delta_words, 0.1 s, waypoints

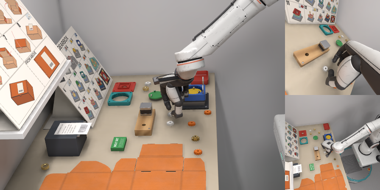R 35 832 1514, -1 100 2, -31 -2 95, 17, tips 24 40 155, 24 94 157, 9 62 105, -14 57 94, -30 55 84. Base. Camera 1677, -4 44 90, 100 9 0

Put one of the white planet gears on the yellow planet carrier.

R left 9 down 25 close 1t500501500i500500500m500500500r500500500l500500500
